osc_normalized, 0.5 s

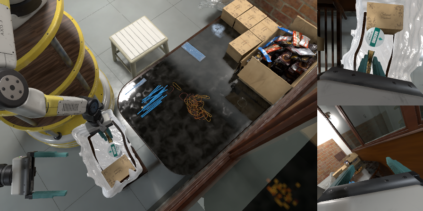R 598 -94 725, 61 78 -14, 72 -62 -32, 110. L 467 75 386, 28 -6 -96, -22 -97 0, 18. Camera 856 114 1452, -31 23 -92, 64 77 -2

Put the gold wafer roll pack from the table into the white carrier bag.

[0.000, 0.000, 0.000, 0.000, 0.000, 0.000, -1.00, 0.001, 0.000, -0.394, 0.007, 0.035, -0.084, 0.71]
